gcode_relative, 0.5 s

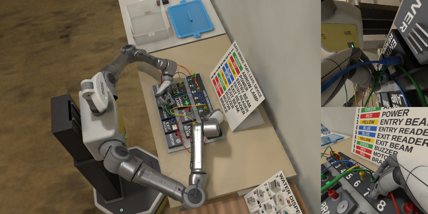R 600 1 875, -29 56 -77, 92 39 -6, 1, tips 18 38 122, 19 63 123, 7 49 68, -11 47 60. L 399 116 889, 23 -76 -61, 94 33 -6, 0, tips 18 -39 122, 19 -62 124, 7 -48 68, -11 -47 60. Base. Camera 319 -890 2399, 2 56 -83, 97 -22 -13

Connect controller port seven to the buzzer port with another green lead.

T1 G91 G1 X0.5 Y0.1 Z-8.7 A0.0 B0.0 C0.0 S0.2
T1 M100 (thumb) -1.0 0.1 0.8
T2 G91 G1 X0.2 Y0.3 Z7.5 A0.0 B0.0 C0.0 S0.5
T2 M100 (thumb) -2.0 12.7 6.5
T2 M100 (index) -2.8 -11.9 8.5
